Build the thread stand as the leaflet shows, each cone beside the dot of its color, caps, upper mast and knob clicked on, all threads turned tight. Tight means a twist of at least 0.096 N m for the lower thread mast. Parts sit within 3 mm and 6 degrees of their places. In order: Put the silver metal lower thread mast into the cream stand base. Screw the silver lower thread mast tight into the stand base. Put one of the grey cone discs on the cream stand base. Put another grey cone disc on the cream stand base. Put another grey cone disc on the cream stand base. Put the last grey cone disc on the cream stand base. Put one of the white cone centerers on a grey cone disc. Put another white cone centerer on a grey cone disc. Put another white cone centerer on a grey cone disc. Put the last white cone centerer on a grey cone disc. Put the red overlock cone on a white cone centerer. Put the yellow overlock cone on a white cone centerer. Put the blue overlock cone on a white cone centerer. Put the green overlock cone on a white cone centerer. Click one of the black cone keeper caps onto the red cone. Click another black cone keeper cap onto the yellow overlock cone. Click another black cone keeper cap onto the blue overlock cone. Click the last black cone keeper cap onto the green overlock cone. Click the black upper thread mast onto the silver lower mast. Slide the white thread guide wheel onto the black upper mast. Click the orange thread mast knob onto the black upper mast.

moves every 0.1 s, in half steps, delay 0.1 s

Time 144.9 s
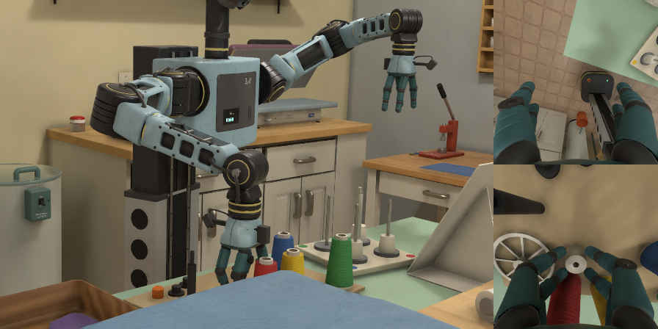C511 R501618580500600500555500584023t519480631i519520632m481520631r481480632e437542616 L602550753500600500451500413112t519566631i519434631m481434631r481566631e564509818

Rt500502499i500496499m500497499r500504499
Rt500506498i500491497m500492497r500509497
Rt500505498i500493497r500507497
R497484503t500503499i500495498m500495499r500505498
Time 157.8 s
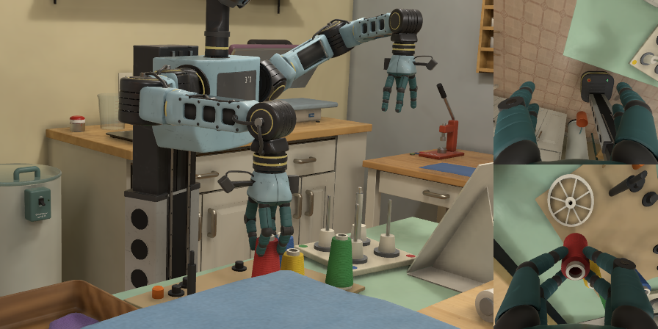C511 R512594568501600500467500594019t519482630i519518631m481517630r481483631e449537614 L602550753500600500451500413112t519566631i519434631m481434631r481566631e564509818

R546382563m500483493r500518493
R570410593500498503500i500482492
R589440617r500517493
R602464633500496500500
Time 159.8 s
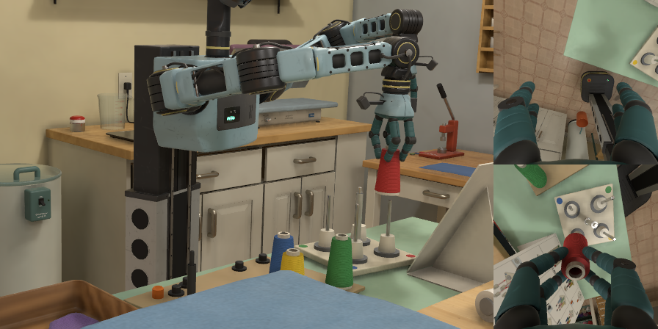C511 R580566655499600500461500592019t519482630i519517630m481516630r481483631e507523640 L603550753500600500451500413112t519566631i519434631m481434631r481566631e564509818

hold
hold
hold
hold
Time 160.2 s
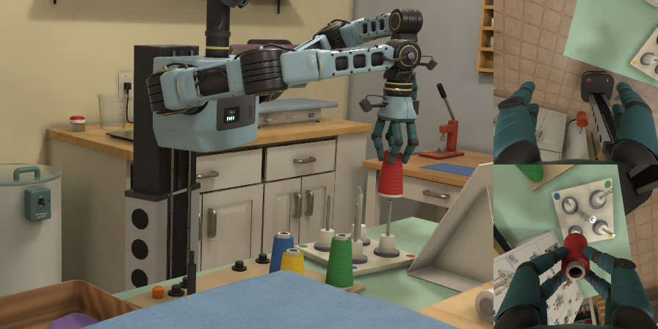C511 R582568658500600500461500592019t519482630i519517630m481516630r481483631e508523641 L603550753500600500451500413112t519566631i519434631m481434631r481566631e564509818

hold
hold
R495498496
hold
hold
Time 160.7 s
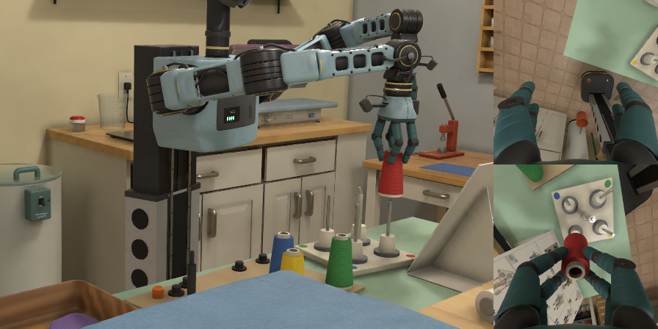C511 R582568658500600500461500592019t519482630i519517630m481516630r481483631e508523641 L603550753500600500451500413112t519566631i519434631m481434631r481566631e564509818

R496500499
hold
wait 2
R497506500
R497514500
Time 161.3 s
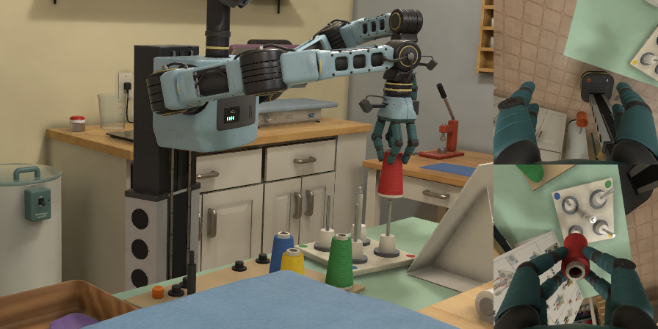C511 R582568658500600500461500592019t519482630i519517630m481516630r481483631e508523641 L603550753500600500451500413112t519566631i519434631m481434631r481566631e564509818

R497526500
R496536499
R496556499
R496572499
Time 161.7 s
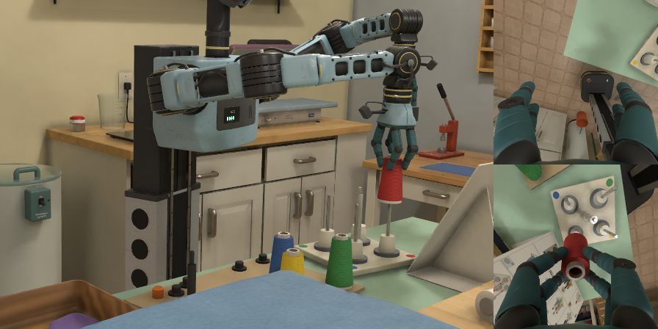C511 R582572658500600500461500592019t519482630i519517630m481516630r481483631e508525641 L603550753500600500451500413112t519566631i519434631m481434631r481566631e564509818

R496586499e499534492
R496592499
R496594499
R496592502
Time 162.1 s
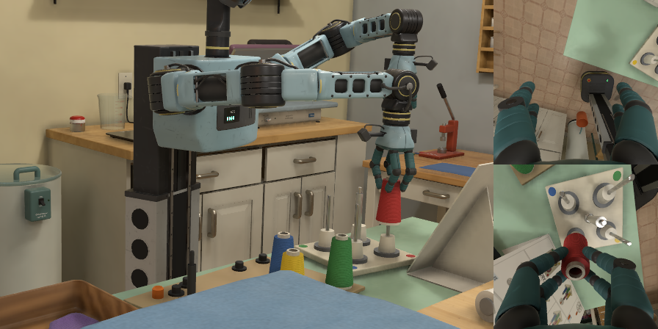C511 R582586658499600500461500592019t519482630i519517630m481516630r481483631e508530639 L603550753500600500451500413112t519566631i519434631m481434631r481566631e564509818

R496582502
R497566500
R497542500
R496522499
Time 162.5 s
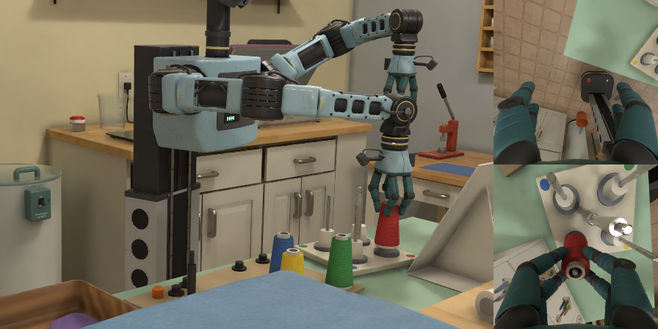C511 R582598658499600500461500592019t519482630i519517630m481516630r481483631e508536639 L603550753500600500451500413112t519566631i519434631m481434631r481566631e564509818

hold
hold
hold
hold
Rt500506498i500491497m500491497r500509497
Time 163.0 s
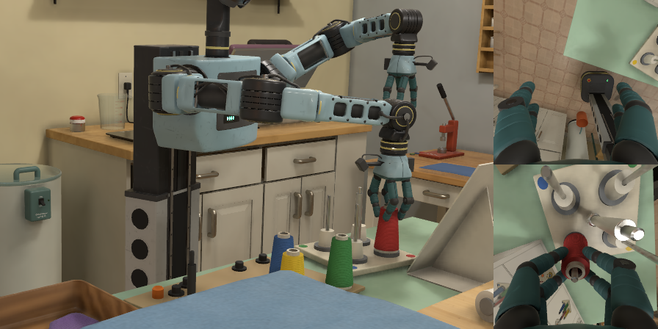C511 R582600658500600500461500592019t519482630i519517630m481516630r481483631e508538638 L603550753500600500451500413112t519566631i519434631m481434631r481566631e564509818

Rt500501500i500501500m500501500r500499500
Rt500498500i500502500m500502500r500498500
Rt500496500i500503500m500504500r500496500
Rt500494500i500505500m500506500r500494500
Rt500493500i500506500m500507500r500493500
Rt500497500r500495500
